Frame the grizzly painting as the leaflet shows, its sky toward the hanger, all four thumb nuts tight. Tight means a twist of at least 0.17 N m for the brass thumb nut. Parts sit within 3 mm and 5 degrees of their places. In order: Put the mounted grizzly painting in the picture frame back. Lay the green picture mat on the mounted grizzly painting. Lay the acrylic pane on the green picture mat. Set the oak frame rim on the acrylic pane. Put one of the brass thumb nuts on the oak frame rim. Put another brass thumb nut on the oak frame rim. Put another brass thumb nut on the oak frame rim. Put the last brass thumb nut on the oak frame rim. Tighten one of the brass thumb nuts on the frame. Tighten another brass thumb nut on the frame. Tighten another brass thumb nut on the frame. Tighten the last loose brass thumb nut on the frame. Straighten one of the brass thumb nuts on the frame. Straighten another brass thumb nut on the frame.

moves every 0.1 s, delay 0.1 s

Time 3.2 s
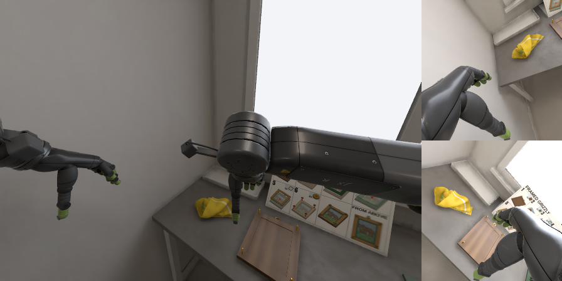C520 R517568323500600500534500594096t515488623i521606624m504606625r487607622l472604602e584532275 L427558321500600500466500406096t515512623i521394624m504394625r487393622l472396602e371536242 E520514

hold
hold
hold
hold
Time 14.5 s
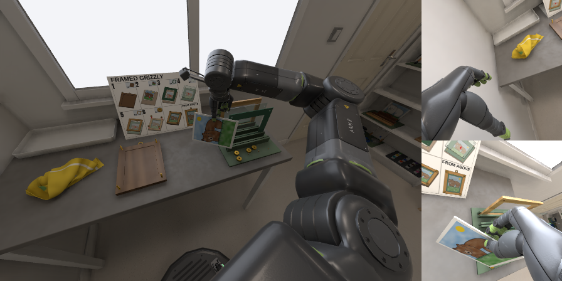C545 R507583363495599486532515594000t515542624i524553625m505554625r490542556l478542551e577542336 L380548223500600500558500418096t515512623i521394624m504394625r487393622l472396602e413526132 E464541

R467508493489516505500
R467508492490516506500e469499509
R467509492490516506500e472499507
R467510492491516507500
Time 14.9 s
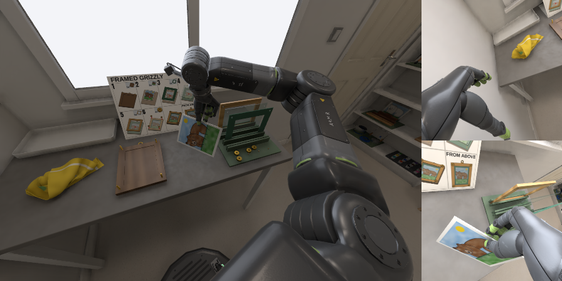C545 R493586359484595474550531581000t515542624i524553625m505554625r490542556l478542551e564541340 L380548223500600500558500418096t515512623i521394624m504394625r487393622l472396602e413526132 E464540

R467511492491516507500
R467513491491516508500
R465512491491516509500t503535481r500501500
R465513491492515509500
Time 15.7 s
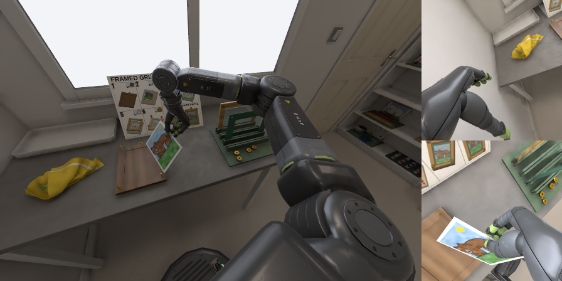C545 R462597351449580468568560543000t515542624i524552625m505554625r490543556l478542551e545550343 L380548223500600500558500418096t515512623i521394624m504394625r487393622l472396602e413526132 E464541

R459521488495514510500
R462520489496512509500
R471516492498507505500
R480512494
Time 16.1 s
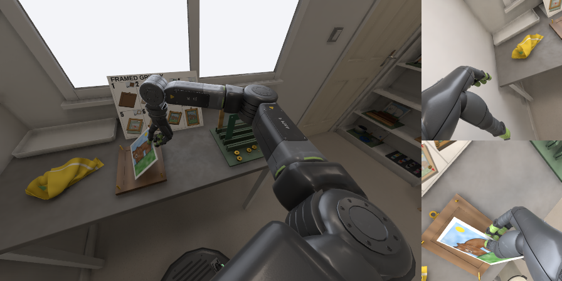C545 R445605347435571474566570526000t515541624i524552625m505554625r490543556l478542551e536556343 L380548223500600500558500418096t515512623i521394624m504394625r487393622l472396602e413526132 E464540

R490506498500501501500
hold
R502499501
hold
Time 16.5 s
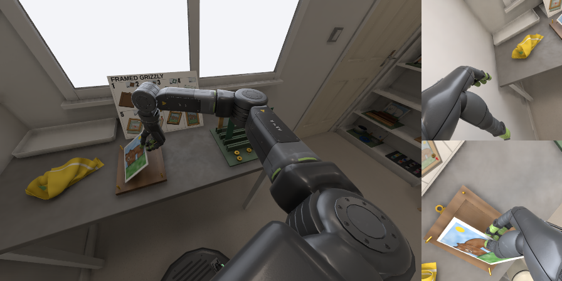C545 R441608346434571475566571525000t515541624i524552625m505554625r490543556l478542551e533557342 L380548223500600500558500418096t515512623i521394624m504394625r487393622l472396602e413526132 E464541

hold
hold
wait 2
R503499500
hold
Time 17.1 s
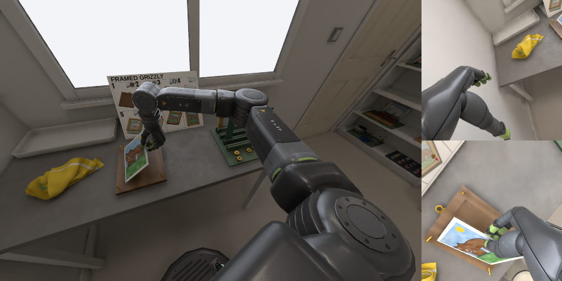C545 R441608346434571475566571525000t515541624i524552625m505554625r490543556l478542551e533557342 L380548223500600500558500418096t515512623i521394624m504394625r487393622l472396602e413526132 E464541

hold
hold
R502504501498500501500t503535481m500483489
R502509502496500501500
R502513502496501501500
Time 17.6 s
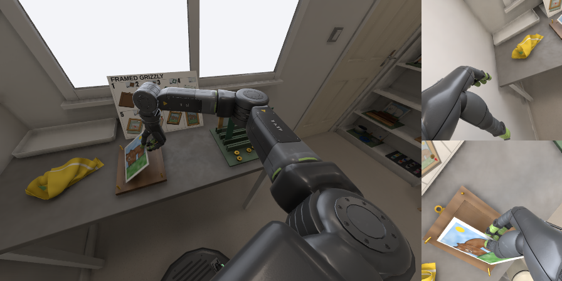C545 R442609346433570474566571524000t515541624i524552625m505554625r490543556l478542551e534558342 L380548223500600500558500418096t515512623i521394624m504394625r487393622l472396602e413526132 E464540

R500511501497501501500
R498508499
R496505498
hold
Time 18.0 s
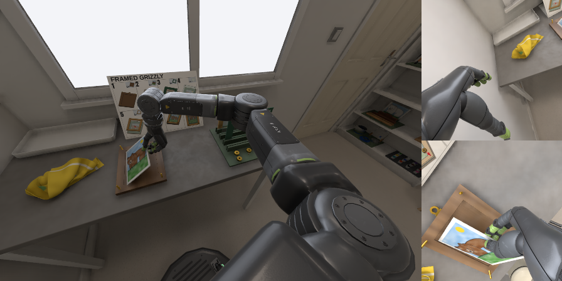C545 R441613346433568472565573521000t515541624i524552625m506554624r490543556l478542551e533561342 L380548223500600500558500418096t515512623i521394624m504394625r487393622l472396602e413526132 E464541

hold
R500500500
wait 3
R500499500500502500500
hold
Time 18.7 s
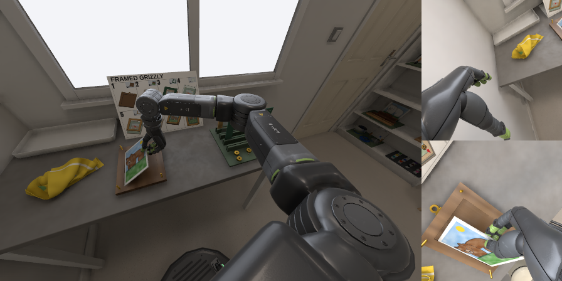C545 R441613346433568472565573521000t515541624i524552625m506553624r490543556l478542551e533561342 L380548223500600500558500418096t515512623i521394624m504394625r487393622l472396602e413526132 E464541

R500499500500503500500m499484491
hold
hold
hold
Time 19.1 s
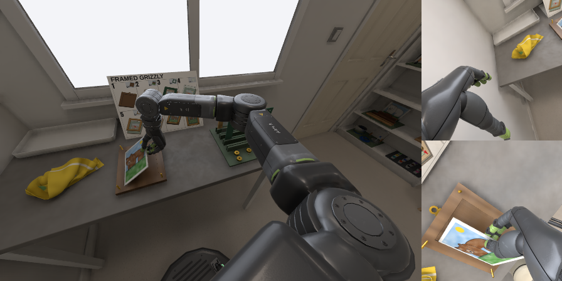C545 R440613346432568474566573518000t515541624i524552625m507553624r490543556l478542551e533561342 L380548223500600500558500418096t515512623i521394624m504394625r487393622l472396602e413526132 E464541

R500499501500501500500t502536480m498485491
R501499501500502500500
R501499500499502500500
R501499500499502500500m500483490
hold
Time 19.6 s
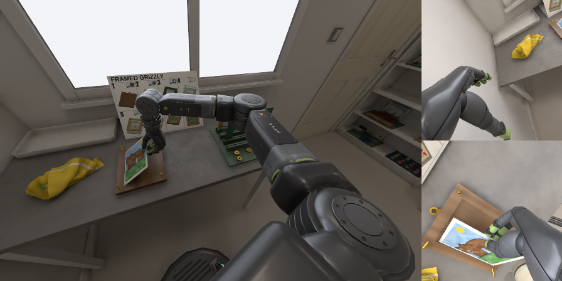C545 R441613346431568475566573516000t514541624i524552625m504554624r490543556l478542551e533561342 L380548223500600500558500418096t515512623i521394624m504394625r487393622l472396602e413526132 E464541

R501499500500501500500
Rm499484491
hold
hold
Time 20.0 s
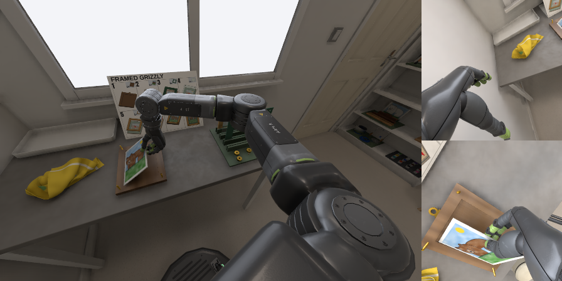C545 R440613346431568476567573515000t514541624i524552625m505554624r490543556l478542551e533561342 L380548223500600500558500418096t515512623i521394624m504394625r487393622l472396602e413526132 E464541

Rt501519492i497490496m500492496
Rt501500500i500499500m501500500
Rt500499500i500501500m501501500
Rt500499500i500501500m500501500
Rt499499499i500502499m500502499
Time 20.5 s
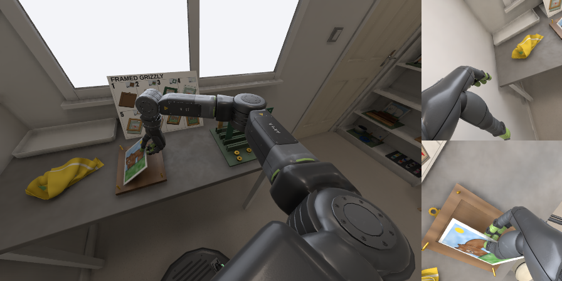C545 R440613346431568476567573515001t515539625i525554626m506556625r490543556l478542551e533561342 L380548223500600500558500418096t515512623i521394624m504394625r487393622l472396602e413526132 E464541

Rt499498499i500503499m500502499
Rt500494499i500507499m500506500r500498503l500499503
Rt501495500i499505500r500497504
Rm500504501r500498506l501498506
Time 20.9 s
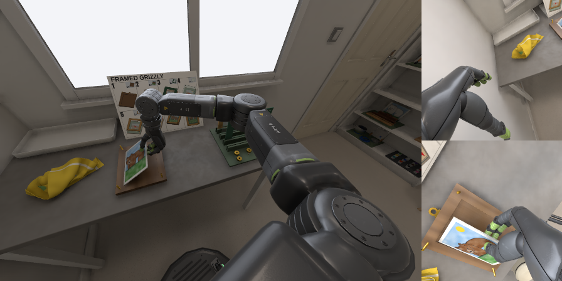C545 R440613346431568476567573515012t514534624i524560625m506561625r490541559l478541553e533561342 L380548223500600500558500418096t515512623i521394624m504394625r487393622l472396602e413526132 E464541

hold
R501499501501499500500l500500503
R501499501502497500500m500499500r500500502l500500502
R501498500503496500500m500498500r500500502l500500502
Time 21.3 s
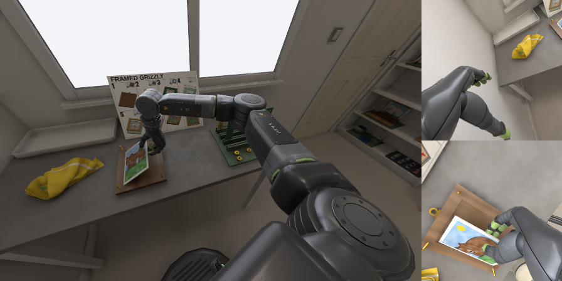C545 R440613346431569476567573517014t515533624i524561625m506562625r490540563l478540558e533560342 L380548223500600500558500418096t515512623i521394624m504394625r487393622l472396602e413526132 E464541

R501499500504495500500r500500502
R503501500504496499500r500500502
R506506502503498498500
R508510503502499496500
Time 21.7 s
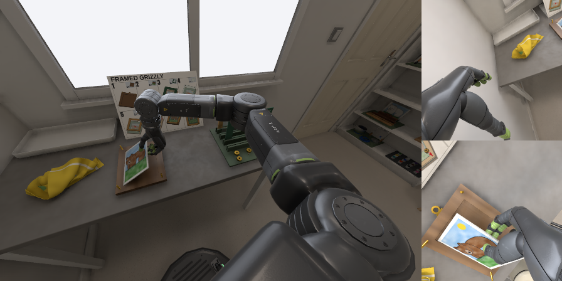C545 R441614346434571476567570524013t515533624i524561625m506561625r490540566l478539559e533560342 L380548223500600500558500418096t515512623i521394624m504394625r487393622l472396602e413526132 E464541

R509513504502500496500e499499500
R507514502502500495500
R506514502502500495500
R504515501502500495500
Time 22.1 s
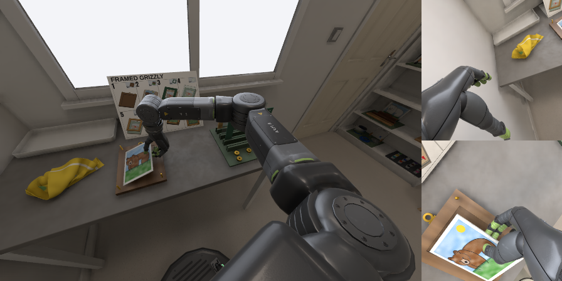C545 R444620347439576477571565526013t515533624i524561625m506561625r490540566l478540559e532560342 L380548223500600500558500418096t515512623i521394624m504394625r487393622l472396602e413526132 E464540

R503515501502500496500
R502511501501500497500
R502506501
hold
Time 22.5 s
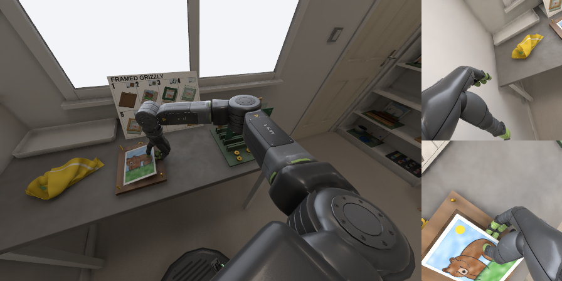C545 R445625347442579479574562527013t515533624i524561625m506560625r490540566l478540559e530562341 L380548223500600500558500418096t515512623i521394624m504394625r487393622l472396602e413526132 E464541

hold
hold
R502499500501500498500
R502499500502500496500
R502500500502500496500
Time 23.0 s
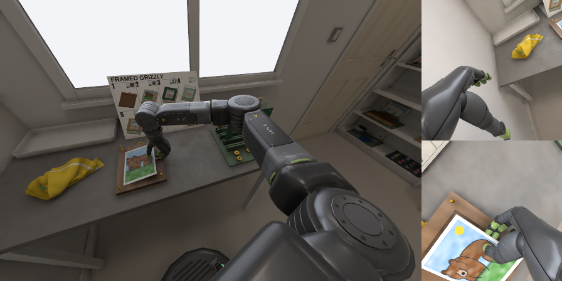C545 R445625347444581480576559528013t515533624i524561625m506560625r490540566l478540559e529561341 L380548223500600500558500418096t515512623i521394624m504394625r487393622l472396602e413526132 E464541

R503500500502500496500
R505500501501500496500
R505498502501500497500
R506496503
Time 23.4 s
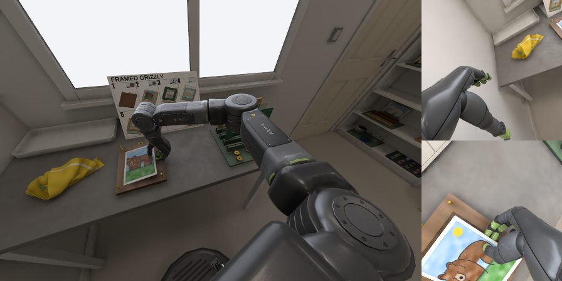C545 R447625348449584481579555529013t515533624i524561625m506561625r490540566l478540559e528561341 L380548223500600500558500418096t515512623i521394624m504394625r487393622l472396602e413526132 E464541

R507493503
R509490503499500502500
R509488503499500503500
R506491502499500503500
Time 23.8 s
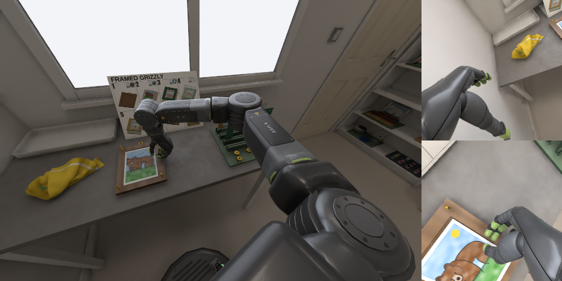C545 R450622349447583481578556529013t515533624i524561625m506560625r490540566l478540559e532559342 L380548223500600500558500418096t515512623i521394624m504394625r487393622l472396602e413526132 E464541

hold
R501499500
hold
hold
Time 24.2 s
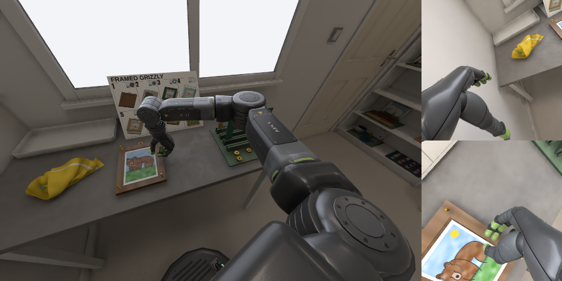C545 R450621349446582481577557529013t515533624i524561625m506560625r490540566l478540559e533559342 L380548223500600500558500418096t515512623i521394624m504394625r487393622l472396602e413526132 E464541

R500496490500500499500
R497493479501500498500
R492496467502500495500
R489501461503500492500
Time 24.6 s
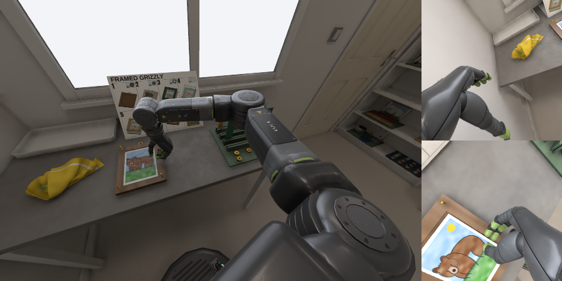C545 R449620342449584482579554529013t515533624i524560625m506560625r490540566l478540559e530558342 L380548223500600500558500418096t515512623i521394624m504394625r487393622l472396602e413526132 E464541

R486505457503500491500
R486505458503500490500
R487505460503500491500
R489505462503500491500
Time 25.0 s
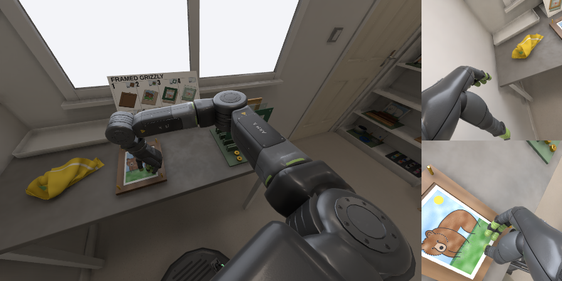C545 R443622325461591486585542532013t515533624i524560625m506560625r490540566l478540559e515558337 L380548223500600500558500418096t515512623i521394624m504394625r487393622l472396602e413526132 E464541

R491506470502500493500
R493506478501500495500
R497507490
R500507497
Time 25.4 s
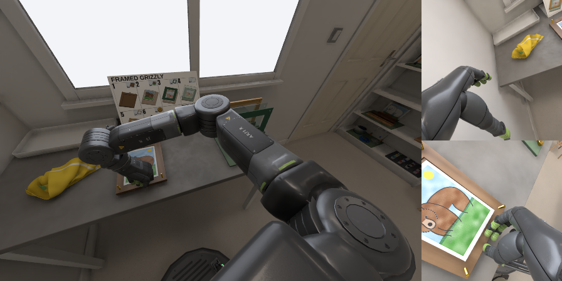C545 R440625316468594488588535532013t515533624i524560625m506560625r490540566l478540559e506559333 L380548223500600500558500418096t515512623i521394624m504394625r487393622l472396602e414526132 E464541

R501505502500500500500
R500502504
R499500505
R498500505
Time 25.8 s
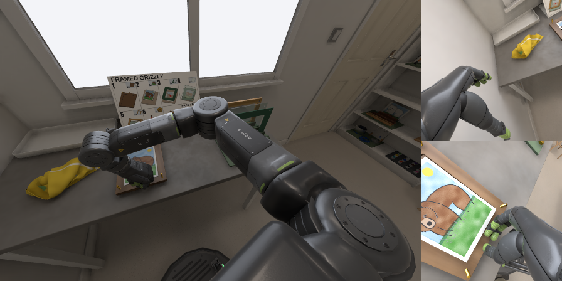C545 R440627317468594488588534532013t515533624i524560625m506560625r490540566l478540559e506560333 L380548223500600500558500418096t515512623i521394624m504394625r487393622l472396602e413526132 E464541

R499499505
R499499504
R500499503
R500498501
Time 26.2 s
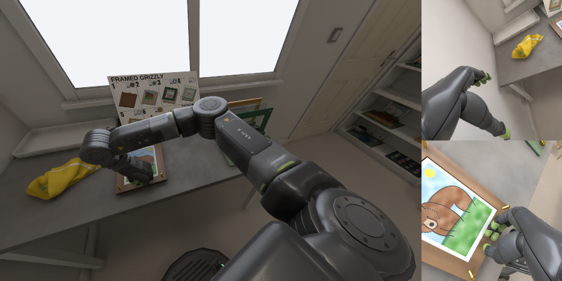C545 R439626318468594488588534532013t515533624i524560625m506560625r490540566l478540559e506560333 L380548223500600500558500418096t515512623i521394624m504394625r487393622l472396602e413526132 E464541

R501494500
R502490500
R503488500
R503488500
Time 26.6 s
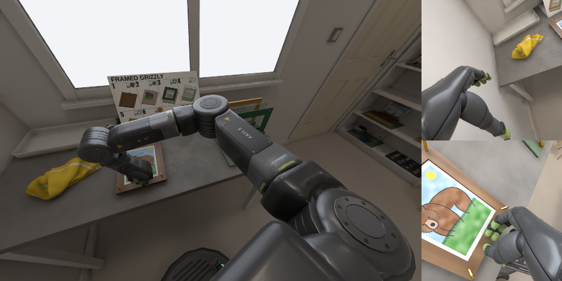C545 R440624318468594488588534532013t515533624i524560625m506560625r490540566l478540559e506558333 L380548223500600500558500418096t515512623i521394624m504394625r487393622l472396602e413526132 E464541

R502491500
hold
hold
hold
R505493512501497500500t500499500i500501500m500501500
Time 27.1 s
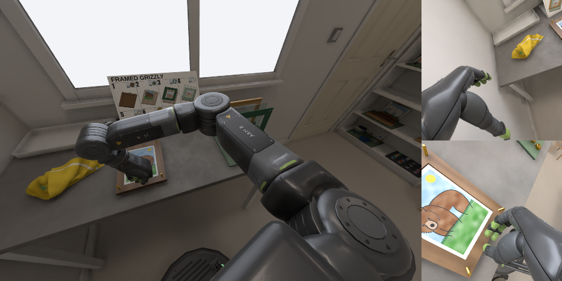C545 R440621318468594488588534532013t515533624i524560625m506560625r490540566l478540559e507557333 L380548223500600500558500418096t515512623i521394624m504394625r487393622l472396602e413526132 E464541

R512485524503493499500t500497500i500504500m500503500
R525477532504489498500
R536475531505487498500t500497500m500503500e535474515
R545474529506485498500e543471515
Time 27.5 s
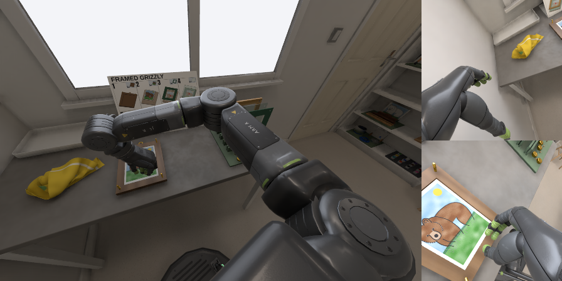C545 R447615327471595488585531543018t515530624i524564625m506563625r490540566l478540559e516550338 L380548223500600500558500418096t515512623i521394624m504394625r487393622l472396602e414526132 E464540

R548476525506483497500e545472512
R549476523507482496500e547469508
R549478521507482496500e549472505
R548478520507481497500e552477502
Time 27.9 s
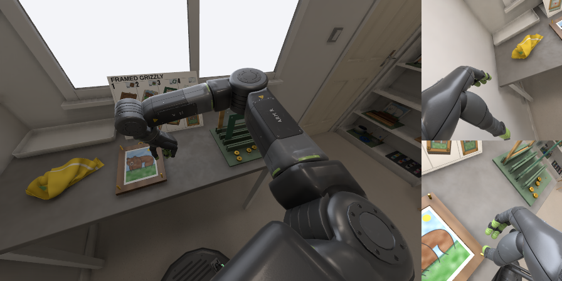C545 R466606337477597491573523565020t515529624i524564625m506565625r490540566l478540559e535539341 L380548223500600500558500418096t515512623i521394624m504394625r487393622l472396602e413526132 E464541

R548481519507481496500
R546481518507481496500
R546482517507482496500
R546482518507481497500
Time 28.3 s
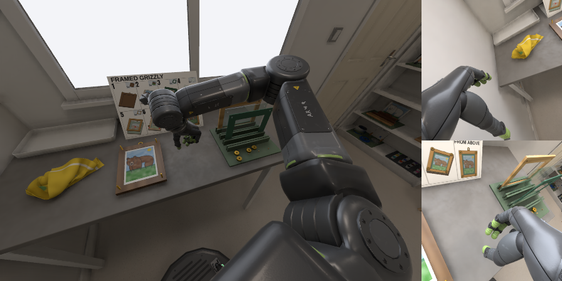C545 R485598345484599495553513584020t515529624i524564625m506565625r490540566l478540559e558534340 L380548223500600500558500418096t515512623i521394624m504394625r487393622l472396602e413527132 E464541

R545484518507481497500
R545485518507481496500
R546484518507481496500
R547484519507481497500
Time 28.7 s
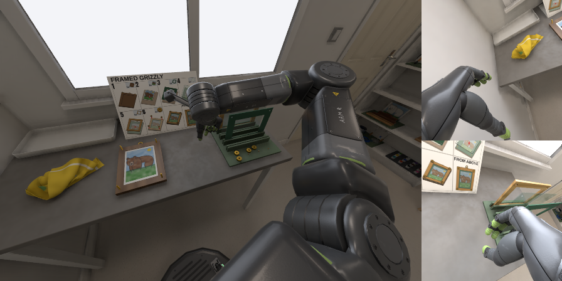C545 R503591352489599501529502596020t515529624i524564625m506565625r490540566l478540559e583538333 L380548223500600500558500418096t515512623i521394624m504394625r487393622l472396602e413527132 E464541

R547485519507482497500
R548486521507481497500
R549486523507481496500
R549486525508482497500
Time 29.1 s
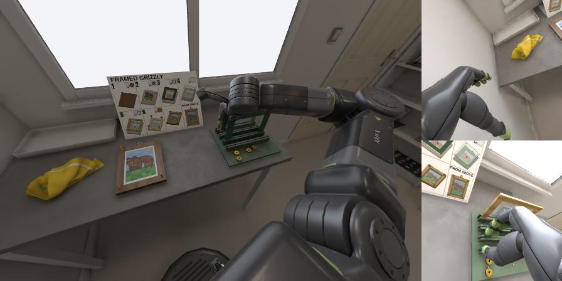C545 R523585360491599508503492600020t515529624i524564625m506565625r490540566l478540559e606550316 L380548223500600500558500418096t515512623i521394624m504394625r487393622l472396602e413527132 E464541

R549488527507482497500
R548490531507483497500
R546492535506484497500e515524471
R540496537505487497500
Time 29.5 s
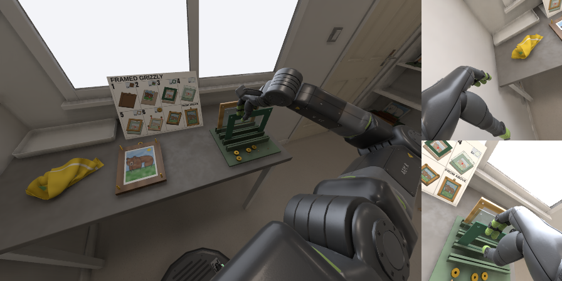C545 R543581371492598516479483596020t515529624i524564625m506565625r490540566l478540559e617562301 L380548223500600500558500418096t515512623i521394624m504394625r487393622l472396602e412526132 E464541

R531500538504489498500
R520504532503493498500
R510504524
R503503512
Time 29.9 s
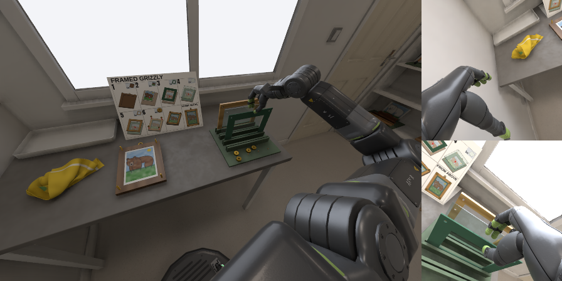C545 R554581385493598519466480592020t515529624i524564625m506565625r490540566l478540559e617563300 L380549223500600500558500418096t515512623i521394624m504394625r487393622l472396602e412527132 E464541

R500501504
hold
hold
hold
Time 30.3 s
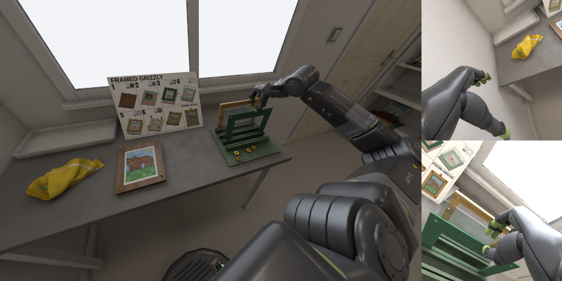C545 R555582387493598520466479592020t515529624i524564625m506565625r490540566l478540559e617563300 L380549223500600500558500418096t515512623i521394624m504394625r487393622l472396602e412527132 E464541

hold
R498500501
R497500501
R497500501
hold
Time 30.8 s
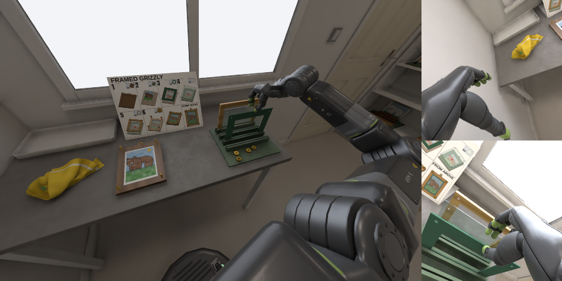C545 R555582387493598520466479592020t515529624i524564625m506565625r490540566l478540559e617562300 L380549223500600500558500418096t515512623i521394624m504394625r487393622l472396602e412527132 E464541

hold
R498508500
R498516499500501500500
R498520499
R499516500
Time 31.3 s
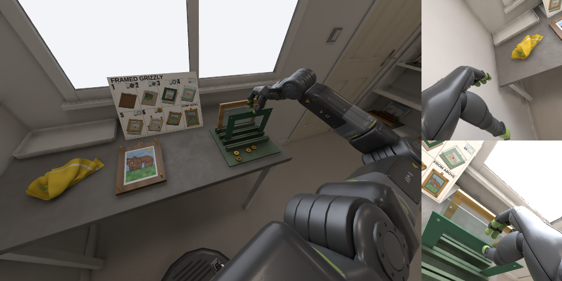C545 R554586387493598520467479592020t515529624i524564625m506565625r490540566l478540559e618563299 L380549223500600500558500418096t515512623i521394624m504394625r487393622l472396602e412527132 E464541

R499509501
hold
hold
Rt500502500i500499500m500497500
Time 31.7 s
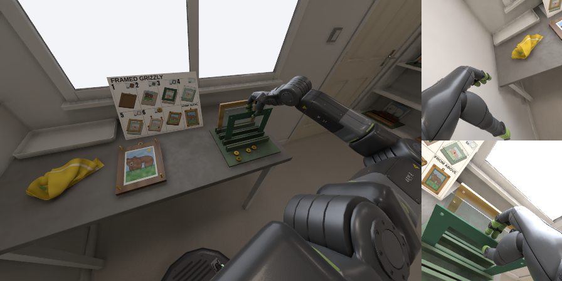C545 R554590387493598520467479592020t515529624i524564625m506565625r490540566l478540559e618563299 L380549223500600500558500418096t515512623i521394624m504394625r487393622l472396602e412527132 E464541

Rt500504500i500496500m500495500
Rt500504500m500495500
Rt500504500i500496500m500495500
R499500500t500503500i500496500m500495500
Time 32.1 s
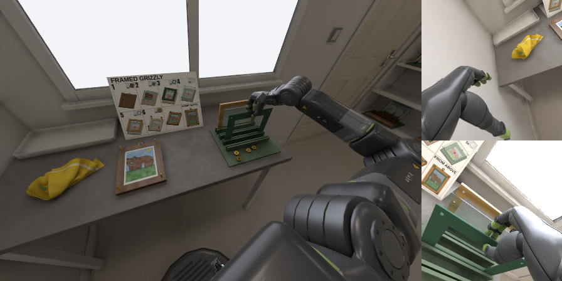C545 R554590387493598520467479592011t515533624i524560625m506559625r490540566l478540559e618563299 L380549223500600500558500418096t515512623i521394624m504394625r487393622l472396602e412527132 E464541

Rt500503500i500496500m500495500
Rt500503500i500496500m500495500
Rt500504500i500496500m500495500
Ri500496500
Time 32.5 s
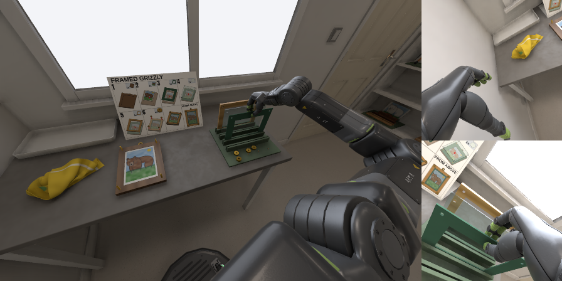C545 R554590387493598520467479592003t515537624i524555625m506553626r490540566l478540559e618563299 L380549223500600500558500418096t515512623i521394624m504394625r487393622l472396602e412527132 E464541

Rt500499500i500496500m500499499
Rt501505498i499498499m500496498
Rt502517494i498494497m499491496r500500498l500500498
Rt503528488i497490495m499487493r500500497
